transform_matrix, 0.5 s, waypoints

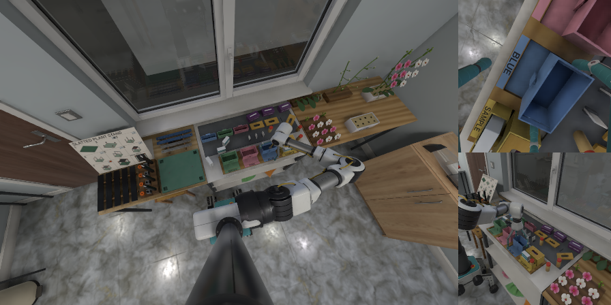R 399 -430 833, -1 3 -100, 100 7 -1, 143, tips 0 -84 199, 66 36 199, -66 36 199. Base. Camera 35 -24 1929, 35 -8 -93, -22 -97 -1
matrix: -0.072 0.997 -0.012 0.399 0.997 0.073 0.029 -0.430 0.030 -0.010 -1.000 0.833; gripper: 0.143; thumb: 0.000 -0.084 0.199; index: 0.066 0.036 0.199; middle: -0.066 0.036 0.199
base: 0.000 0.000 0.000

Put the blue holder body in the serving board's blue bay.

matrix: -0.073 0.997 -0.011 0.400 0.997 0.073 0.021 -0.427 0.022 -0.009 -1.000 0.829; gripper: 0.128; index: 0.044 0.032 0.201; middle: -0.044 0.033 0.201
